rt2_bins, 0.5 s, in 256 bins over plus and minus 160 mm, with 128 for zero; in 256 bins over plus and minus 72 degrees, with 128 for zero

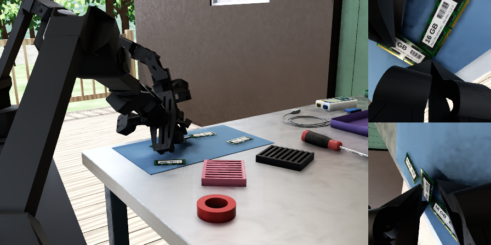R 477 79 22, 64 43 -63, -31 -61 -73, 22. L 474 138 12, 13 -28 -95, -55 78 -30, 0. Camera 101 -770 313, 40 88 -26, 91 -42 -2

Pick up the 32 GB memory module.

0 128 128 128 128 128 128 209 128 128 128 128 128 128 255
